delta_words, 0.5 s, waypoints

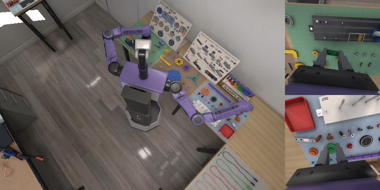R 689 1285 261, -1 100 0, -67 -1 74, 24. L -7 1298 959, 0 100 1, -56 -1 83, 37. Base. Camera 1374, -3 95 31, 100 4 0

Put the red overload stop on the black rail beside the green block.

R right 0 tipaway 0 L left 42 up 2 near 82 tipnear 1 ccw 8 close 9 B501500500
